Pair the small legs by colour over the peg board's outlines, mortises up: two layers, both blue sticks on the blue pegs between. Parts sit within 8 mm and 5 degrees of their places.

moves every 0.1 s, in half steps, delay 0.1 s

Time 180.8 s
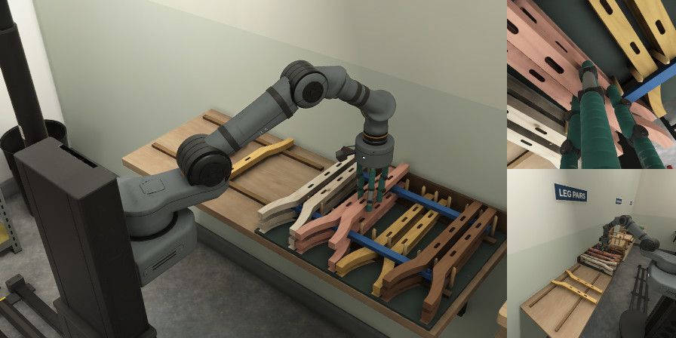C535 R567765577499600500576501435044e521664556

R500530500
R498524499
hold
R500502500
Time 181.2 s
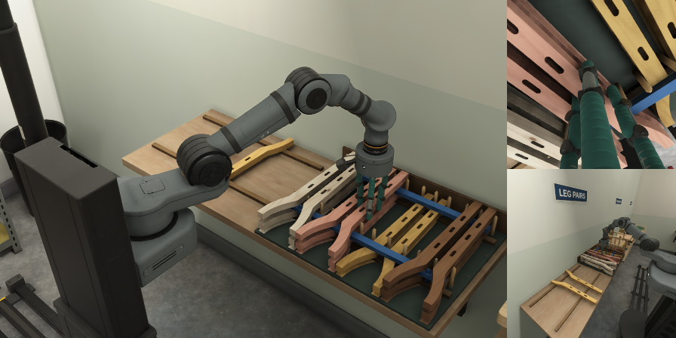C535 R567771577499600500576501435044e522666557

hold
hold
R500502500500500500510
R500502500500500500505
hold
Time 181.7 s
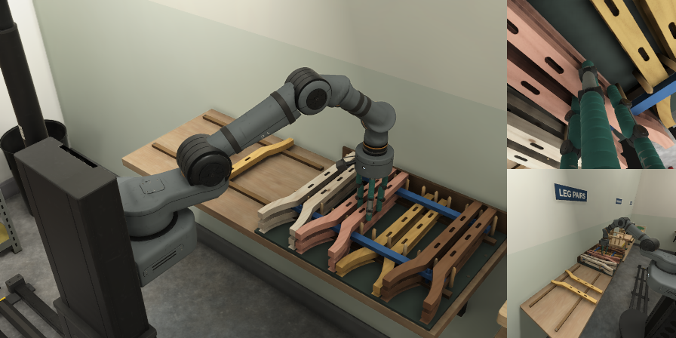C535 R567771577499600500576501435048e522667557

hold
R500488500
R500466500501498498500
R484448512501500498508
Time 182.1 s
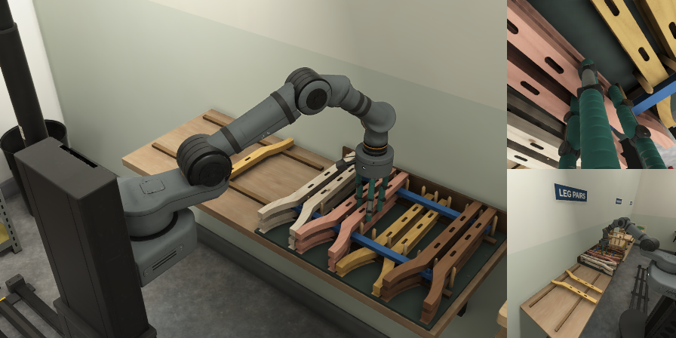C535 R567769577499600500576501435049e521664556

R458440536
R432452563
R417474578
R408492582497502501500
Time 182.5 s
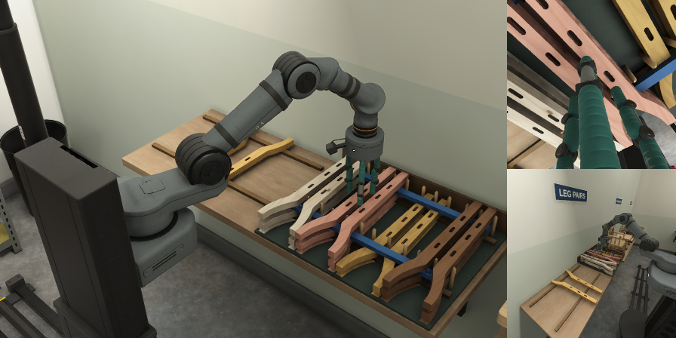C535 R557759587501600501576500435057e511654563

R407500584
R407500584499502502500
R408500582
R408500582500502500500
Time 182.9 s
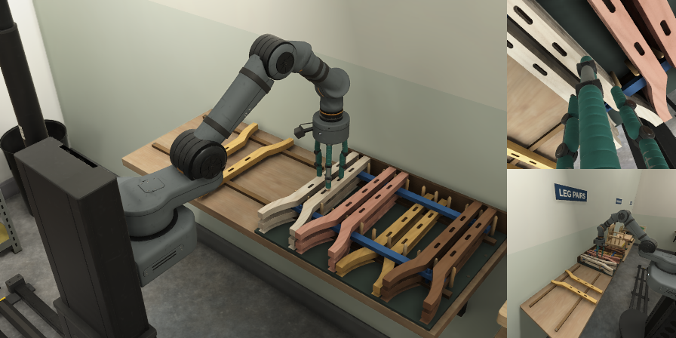C535 R536758605500600500575500433057e498650576

R407500584
R405500583
R407500584500502500500
R408500582
